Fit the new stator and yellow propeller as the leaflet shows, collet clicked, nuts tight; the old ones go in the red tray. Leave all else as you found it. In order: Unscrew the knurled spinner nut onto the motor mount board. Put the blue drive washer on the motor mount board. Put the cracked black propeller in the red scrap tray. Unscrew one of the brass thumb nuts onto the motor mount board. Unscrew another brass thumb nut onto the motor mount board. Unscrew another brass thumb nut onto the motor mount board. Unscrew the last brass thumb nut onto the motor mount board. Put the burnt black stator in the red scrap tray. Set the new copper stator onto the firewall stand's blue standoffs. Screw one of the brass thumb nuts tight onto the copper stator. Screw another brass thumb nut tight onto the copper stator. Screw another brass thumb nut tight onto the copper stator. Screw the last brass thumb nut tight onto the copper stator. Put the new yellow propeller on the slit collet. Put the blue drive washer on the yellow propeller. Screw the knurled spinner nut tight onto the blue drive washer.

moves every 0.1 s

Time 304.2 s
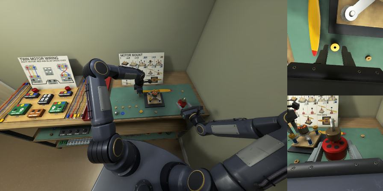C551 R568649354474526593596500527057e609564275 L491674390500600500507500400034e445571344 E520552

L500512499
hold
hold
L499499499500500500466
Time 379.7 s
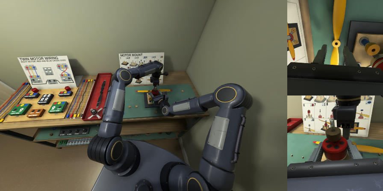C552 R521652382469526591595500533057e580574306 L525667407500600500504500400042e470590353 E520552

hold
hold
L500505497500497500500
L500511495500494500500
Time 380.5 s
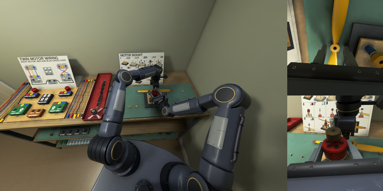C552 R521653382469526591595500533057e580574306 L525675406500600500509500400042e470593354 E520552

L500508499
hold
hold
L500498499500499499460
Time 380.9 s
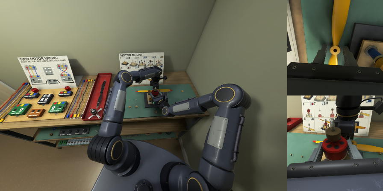C552 R521653382469526591595500533057e580574306 L525677406500600500509500400042e470595354 E520552

L500499499500499500460
L500499499500500500460
L500499498
hold
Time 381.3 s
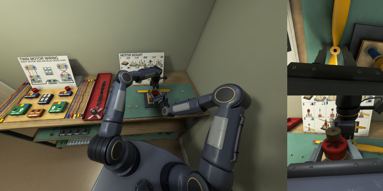C552 R521653382468526591595500533057e580574306 L525677406500600500510500400038e470595354 E520552

L500499499500500500469
hold
hold
hold
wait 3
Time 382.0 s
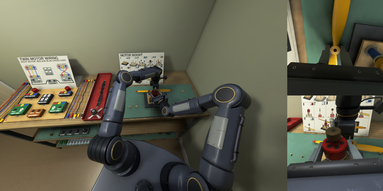C552 R521653382469526591595500533057e580574306 L525677406500600500510500400025e470595354 E520552

L500487499
L500472499e497490497
L500458498e497485496
L499449498
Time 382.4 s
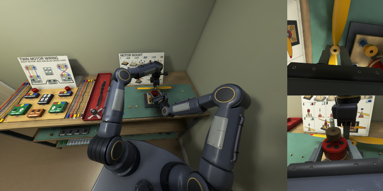C552 R521653382468526591595500533057e580574306 L525667405500600500510500400025e469590353 E520552

L500444495500501500500
L499443491
L498447482500501500500
L498453474
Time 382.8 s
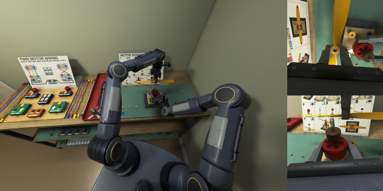C552 R521653382468526591595500533057e580574307 L524640400500600500508500400025e466577348 E520552

L497464465
L496474459499501501500e480475484
L496485458e481480486
L497494463e484485488
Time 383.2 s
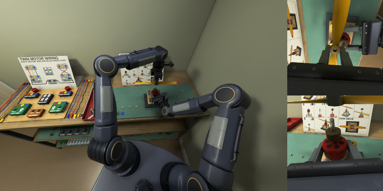C551 R521653382469526591595500533057e580574307 L523631383500600500507500400025e458565341 E520552

L498503475
L499508486
L500506494
hold
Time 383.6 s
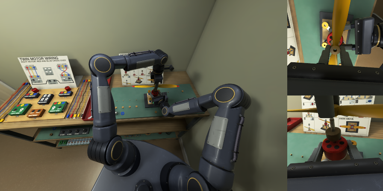C552 R521653382468526591595500533057e580574307 L522633378500600500507500400025e456563339 E520552

hold
L500503499501497499500
L500507499501494500500
L500510499500495500500
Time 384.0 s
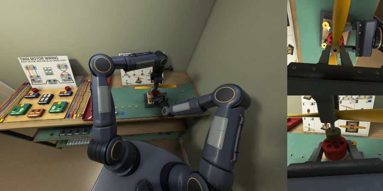C551 R521653382469526591595500533057e580574307 L522635378500600500513500401025e455563339 E520552

L501512498
L500512498
L500511499
L500506499
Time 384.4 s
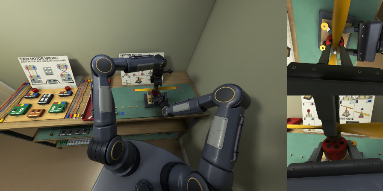C552 R521653382469526591595500533057e580574307 L522640378500600500514500401025e456564340 E520552

hold
hold
L500501499500500500517
hold
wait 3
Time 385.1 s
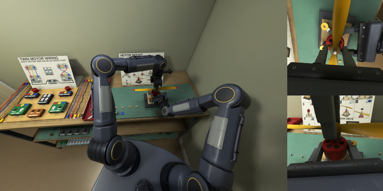C551 R521653382469526591595500533057e580574307 L522641378500600500514500401042e456565340 E520552

hold
L500492498
L499481498
L495477496
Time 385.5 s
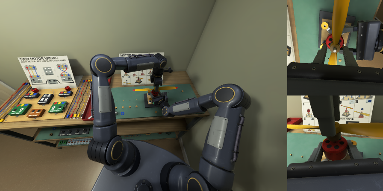C552 R521653382468526591595500533057e580574307 L522638378500600500514500401042e455563339 E520552

L487481492
L474488487500501500500
L461494480
L451498475500501500500e461482472
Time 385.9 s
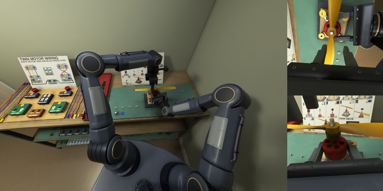C552 R521653382468526591595500533057e580574307 L511632373500600500513500401042e446557332 E520552

L449499473e462482467
L447500472500501501500e466481460
L447501472
L448504473499501500500
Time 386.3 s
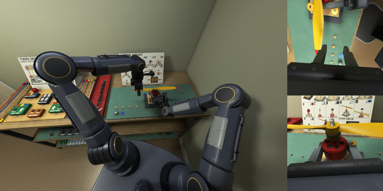C551 R521653382469526591595500533057e581574307 L488632361500600501511501401042e431548314 E520552

L448509473499502500500
L452516475
L455524476
L462533480500501500500
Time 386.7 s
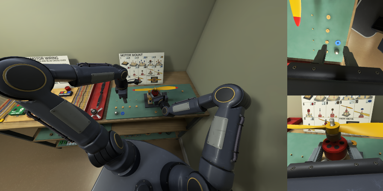C551 R521653382469526591595500533057e581574307 L466639351500600500510500400042e428541295 E520552

L473539485
L481546490500501501500
L489551494500501501500
L496547496500501500500
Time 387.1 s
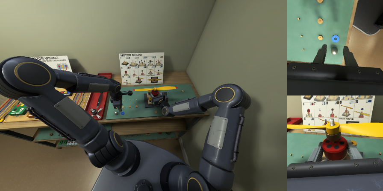C551 R521653382469526591595500533057e581574307 L457656347500600500508500400042e424545302 E520552

L500534498
L501520498
L501507499
L500500499
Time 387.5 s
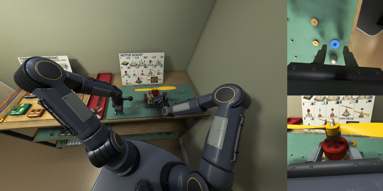C551 R521653382469526591595500533057e581574307 L457670346500600500507500400042e422550311 E520552

hold
hold
L501507499e496507509
L501515499e495512516
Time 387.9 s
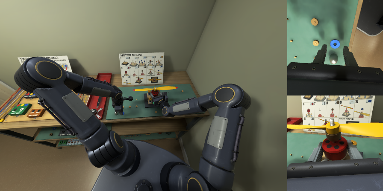C551 R521653382469526591595500533057e581575307 L457671346500600500507500400042e421552312 E520552

L501518499e497513517
L500515499
L500508499
hold
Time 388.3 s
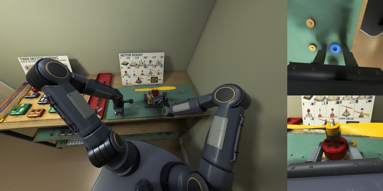C551 R521653382469526591595500533057e581574307 L457678346500600500507500400042e420556317 E520552

L501499499
L501499499500500500460
L500499499500500500460
L500499499500500500460
L501499499500500500465
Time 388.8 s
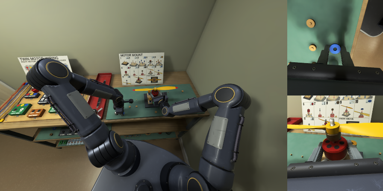C551 R521653382469526591595500533057e581575307 L457678346500600500507500400028e420556318 E520552

hold
hold
hold
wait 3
L500487498
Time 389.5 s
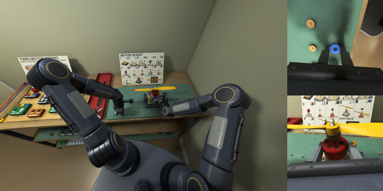C551 R521653382469526591595500533057e581575307 L457677346500600499507499400028e420556318 E520552

L500472498
L500458499
L501448500
L506444502
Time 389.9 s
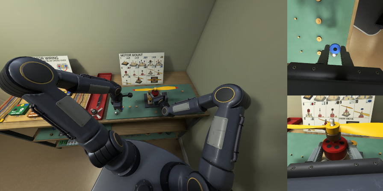C551 R521653382469526591595500533057e581575307 L457661346500600500507500400028e423546303 E520552

L512447504
L520452508500501500500
L528458513
L536468517
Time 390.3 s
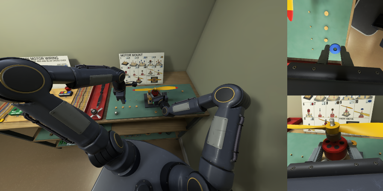C551 R521653382469526591595500533057e581575307 L467638352500600500507500400028e428540294 E520552

L544475521
L548483523
L551489524
L553494525e517524554
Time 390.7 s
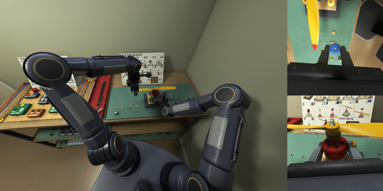C551 R521653382469526591595500533057e581575307 L489631362500600500507500400028e430547312 E520552

L553498525
L552499524
L552499524
L547500522
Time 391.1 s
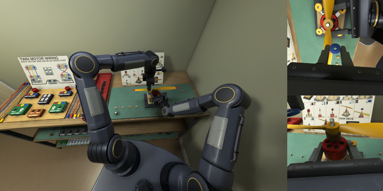C552 R521653382469526591595500533057e580574307 L512631373500600499507499400028e444557331 E520552

L540500519
L529503513
L515506506
L506504502
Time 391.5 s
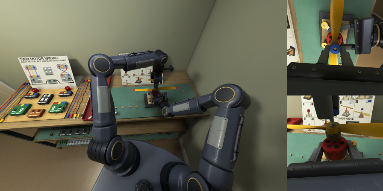C552 R521653382468526591595500533057e580574307 L522633378500600500507500400028e455563338 E520552

hold
hold
hold
L499504499
L499509499
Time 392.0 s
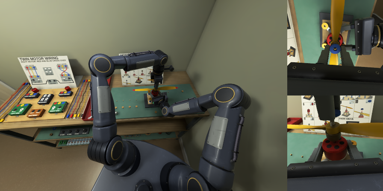C551 R521653382469526591595500533057e580575307 L522634378500600500507500400028e455563339 E520552

L499510499
L499509499
L500505499
hold
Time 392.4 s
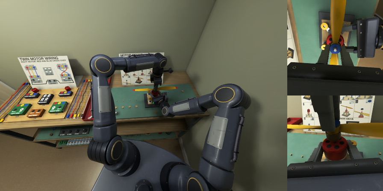C552 R521653382469526591595500533057e580574307 L522638378500600500507500400028e455564340 E520552

hold
L500500499500500500514
hold
hold
hold
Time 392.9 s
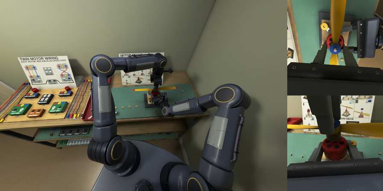C552 R521653382469526591595500533057e580574307 L522638379500600500507500400042e455564340 E520552

hold
hold
L499493498
L498484497
L490481494
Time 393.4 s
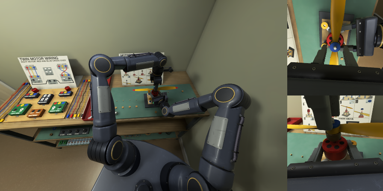C552 R521653382469526591595500533057e580574307 L522636378500600500507500400042e455563339 E520552

L477487489e479491489
L462493483e467487483
L450497478
L445499475
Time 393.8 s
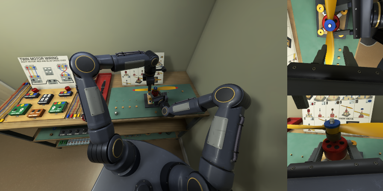C552 R521653382469526591595500533057e580575307 L506631372500600500507500400042e441556330 E520552

L442500474
L442499473
L443499474
L442502474
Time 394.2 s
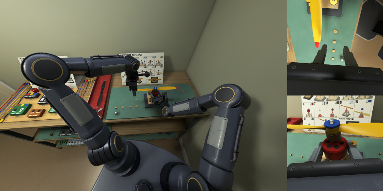C551 R521653382469526591595500533057e581575307 L480632361500600501507500400042e428546308 E520552

L444507475
L445514475
L450521477
L456530480
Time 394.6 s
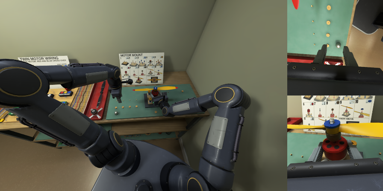C551 R521653382469526591595500533057e581575307 L457638351501600500507500400042e429539289 E520552

L465539483
L477546489
L487553493
L494549496e475524536
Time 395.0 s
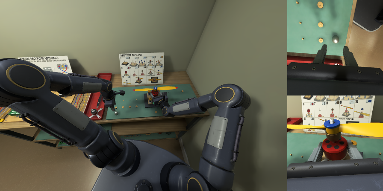C551 R521653382469526591595500533057e581575307 L446655346501600500507500400042e424543296 E520552

L499537498
L500522499
L501508498
hold
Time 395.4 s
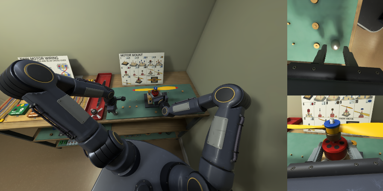C551 R521653382469526591595500533057e581575307 L445670345500600500507500400042e419549305 E520552

hold
hold
L501507499
L501515499
